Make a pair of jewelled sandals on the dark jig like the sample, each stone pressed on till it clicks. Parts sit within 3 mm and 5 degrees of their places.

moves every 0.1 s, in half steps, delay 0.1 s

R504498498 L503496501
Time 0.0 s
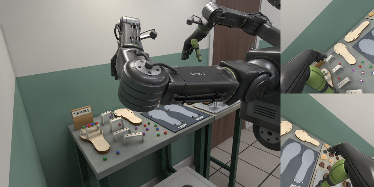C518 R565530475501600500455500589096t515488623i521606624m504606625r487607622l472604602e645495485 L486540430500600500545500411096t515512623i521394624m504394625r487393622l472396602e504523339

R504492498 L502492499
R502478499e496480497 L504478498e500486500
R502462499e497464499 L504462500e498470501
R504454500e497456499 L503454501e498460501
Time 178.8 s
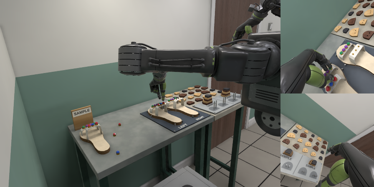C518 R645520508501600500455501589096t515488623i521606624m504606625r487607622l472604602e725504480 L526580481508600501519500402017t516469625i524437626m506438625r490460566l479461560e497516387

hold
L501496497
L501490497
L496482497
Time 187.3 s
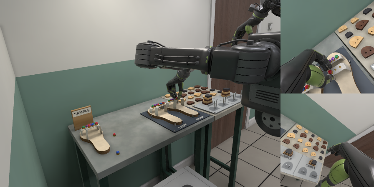C518 R645520508501600500455500589096t515488623i521606624m504606625r487607622l472604602e725504480 L548583492504600501557499418016t515469625i524438626m506438625r490459561l479460555e509516416

L488484511504498495500l500501504
L485494515506500494500r500500502
L490500510r500500502
L495504503502500499500r500500502
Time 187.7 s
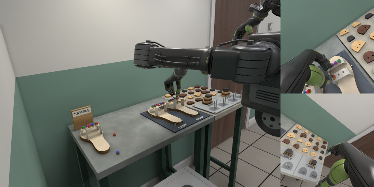C518 R645520508501600500455500589096t515488623i521606624m504606625r487607622l472604602e725504480 L546582495507600504557500418017t515469625i524437626m506438625r490459564l478461559e508517415

L499512498l501500501
L501516497r500501501
L500520496r500501501
L500522496t501500500
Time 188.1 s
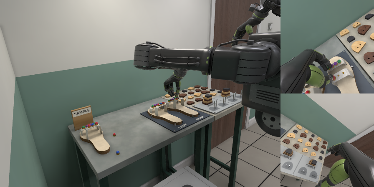C518 R646520507500600500455500589096t515488623i521606624m504606625r487607622l472604602e725504480 L546583495507600505557500418016t514468624i524437626m506438625r490460566l479461560e508518415

L498522496
L496522497
hold
L496518497t502501501e502500504
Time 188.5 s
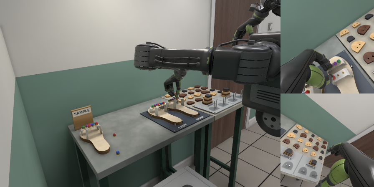C518 R646520507500600500455500589096t515488623i521606624m504606625r487607622l472604602e725504480 L546583495507600505557500418015t514468624i524437626m506438625r490460566l479461560e508518415

L498500496t502502501
L498484496
L499480498
hold
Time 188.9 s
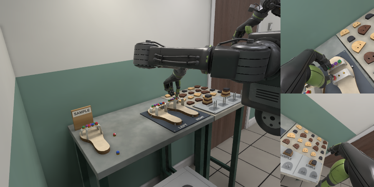C518 R645520508501600500455501589096t515488623i521606624m504606625r487607622l472604602e725504480 L546581495507600504558499418017t516469625i524437626m506438625r490460566l479461560e508516415

Lt499500500
hold
L499496498
L499488498
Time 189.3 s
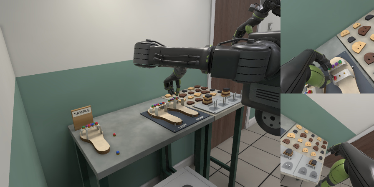C518 R645520507501600500455500589096t515488623i521606624m504606625r487607622l472604602e725504479 L546580495507600505558500418017t515469625i524437626m506438625r490460566l479461560e508516415

L497476495
L487466480500504500500
L472464460500508500500
L456484438500512500500e463492422
